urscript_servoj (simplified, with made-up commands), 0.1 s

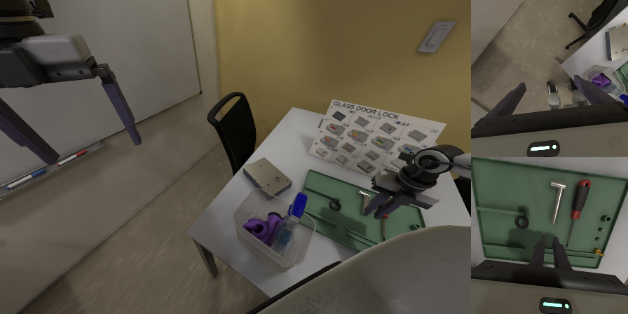R joints 66 114 -96 109 -89 60 49, 208 -577 80, 0 0 -100, -81 -58 0, 19. L joints 128 25 -105 83 -57 97 -125, 465 121 407, 0 0 -100, 0 -100 0, 128. Torso joints 371. Base. Head -23 43. Camera 146 -32 596, 67 -29 -68, -39 -92 0
right: servoj([1.1438, 1.9919, -1.6743, 1.9053, -1.5616, 1.0441, 0.8500])
right: rq_move(218)
left: servoj([2.2296, 0.4380, -1.8275, 1.4421, -0.9904, 1.6910, -2.1782])
left: rq_move(0)
set_torso([0.371])
set_base([0.000, 0.000, 0.0000])
set_head([-0.4008, 0.7498])

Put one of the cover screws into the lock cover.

right: servoj([1.1779, 2.0944, -1.7688, 1.8317, -1.5028, 0.9986, 0.6366])
left: servoj([2.2290, 0.4381, -1.8282, 1.4440, -0.9916, 1.6895, -2.1773])
